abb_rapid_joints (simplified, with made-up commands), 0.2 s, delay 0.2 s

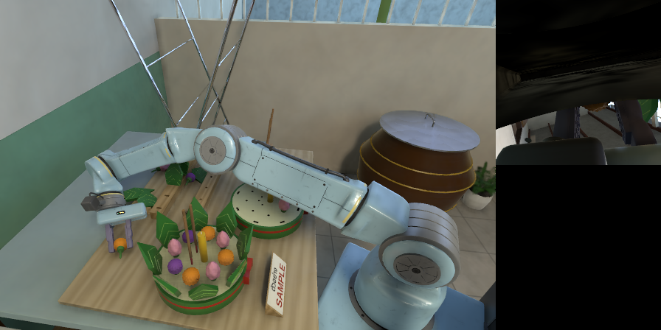R joints -6 73 25 46 -20 119 13, 613 267 27, -66 49 -56, -59 -81 -1, 27. Torso joints 441. Base. Camera 121 448 547, 47 -68 -56, -82 -57 1
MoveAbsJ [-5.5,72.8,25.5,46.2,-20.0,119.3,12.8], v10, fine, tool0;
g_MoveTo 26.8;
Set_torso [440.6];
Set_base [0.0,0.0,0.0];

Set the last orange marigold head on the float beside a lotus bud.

g_MoveTo 20.1;
Set_base [0.0,-0.1,0.0];
